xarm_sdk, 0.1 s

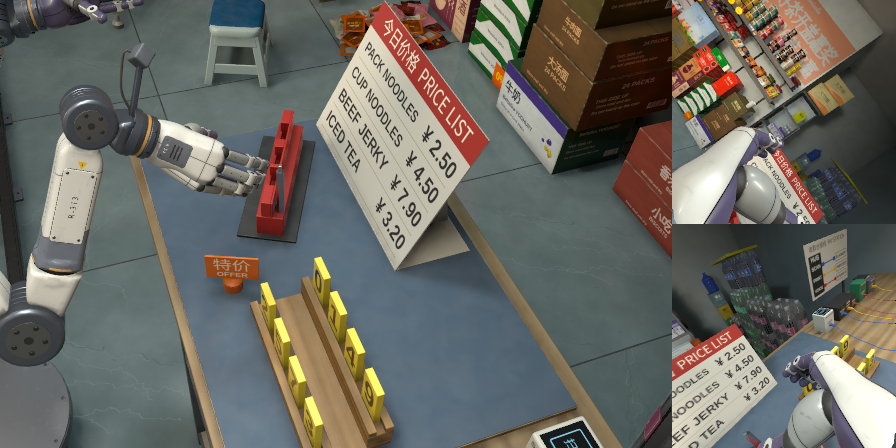R 610 -231 303, 66 44 -61, 52 -85 -5, 84, tips 15 -3 124, 21 96 126, 4 96 125, -12 97 122, -27 95 107. L 512 87 386, 71 -70 12, -70 -71 -5, 96, tips 15 12 123, 21 -106 124, 4 -106 125, -13 -107 122, -28 -104 102. Camera 419 -1054 1069, 27 62 -74, 94 -35 5
right.set_servo_cartesian([609.7, -231.4, 302.7, -175.5, -52.2, 28.2])
right.set_gripper_position(746)
right.move_thumb(15.0, -3.0, 124.4)
right.move_index(20.8, 96.1, 125.6)
right.move_middle(4.1, 96.4, 125.3)
right.move_ring(-12.4, 97.1, 121.6)
right.move_little(-27.0, 95.0, 106.9)
left.set_servo_cartesian([512.0, 86.6, 385.5, -22.7, -82.7, 158.2])
left.set_gripper_position(850)
left.move_thumb(15.1, 12.0, 123.1)
left.move_index(21.1, -105.6, 124.2)
left.move_middle(3.9, -106.2, 125.3)
left.move_ring(-12.6, -106.9, 121.5)
left.move_little(-28.2, -104.4, 102.2)

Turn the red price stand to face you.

right.set_servo_cartesian([629.9, -202.8, 276.9, -177.6, -43.8, 35.2])
right.set_gripper_position(741)
right.move_thumb(15.2, -2.6, 124.0)
right.move_index(20.7, 96.3, 125.6)
right.move_middle(4.0, 95.9, 125.3)
right.move_ring(-12.5, 97.2, 121.7)
right.move_little(-28.2, 97.2, 105.5)
left.set_servo_cartesian([511.9, 86.8, 385.5, -22.8, -82.7, 158.3])
